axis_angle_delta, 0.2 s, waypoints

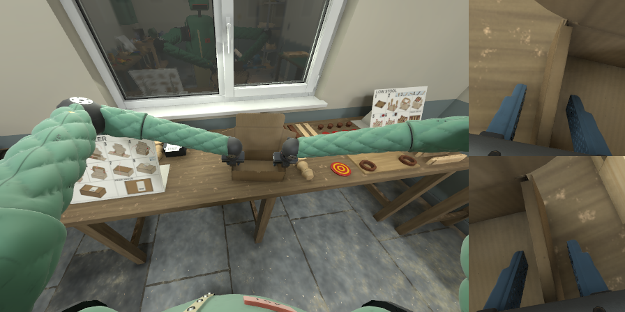R 741 -252 40, 43 -1 -90, -3 -100 0, 44. L 749 4 41, 43 -1 -90, -3 -100 0, 44. Base. Head 0 43. Camera 146 -2 665, 73 0 -69, 0 -100 0

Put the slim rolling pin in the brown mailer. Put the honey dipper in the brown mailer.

right position: 0.1 -0.1 -0.2; rotation: -0.98 0.04 -0.20 0.2
left position: 0.1 0.0 -0.2; rotation: 0.39 0.70 -0.60 0.2
base: 0.0 0.0 0.0
head: 0.5 -0.4
